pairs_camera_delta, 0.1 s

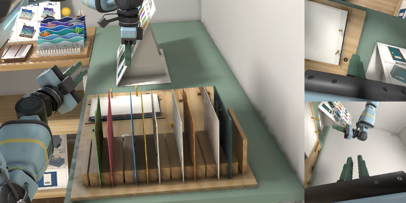R -191 -84 1339, 44 -56 70, -56 -78 -28, 14. L -79 -129 1651, -4 93 37, -6 -38 92, 0. Base. Camera 628, -5 -92 -38

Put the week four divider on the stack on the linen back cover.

R: position x=+13 y=-27 z=-37 rotation rx=-0.8 ry=-2.0 rz=-9.4 | L: position x=+0 y=+0 z=+0 rotation rx=+0.0 ry=+0.1 rz=-0.1 grip=+1 | base forward=+0 left=+0 turn_left=+0.0
